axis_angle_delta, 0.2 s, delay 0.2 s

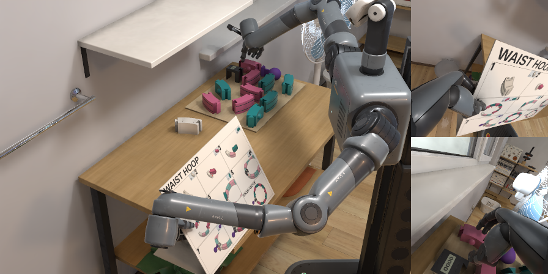R 346 -804 109, 22 -15 -96, -57 -82 0, 50, tips 17 13 124, 27 80 125, 6 80 125, -16 80 121. L 580 301 148, -67 -55 -50, -74 44 51, 0, tips 17 -39 124, 24 -52 125, 6 -53 124, -13 -53 121. Camera 510 1410 1205, 1 -82 -57, -100 0 -2

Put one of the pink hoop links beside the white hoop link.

right position: -2.5 -3.9 -1.7; rotation: -0.41 -0.49 -0.77 4.0; gripper: 5.1; thumb: 0.0 0.0 0.0; index: 0.0 0.0 0.0; middle: 0.0 0.0 0.0; ring: 0.0 0.0 0.0
left position: 0.0 0.0 0.0; rotation: 0.72 0.63 0.28 0.2; thumb: 0.8 -3.5 -1.8; index: -0.2 2.0 -0.9; middle: 0.0 0.6 -0.3; ring: 0.0 0.6 -0.3
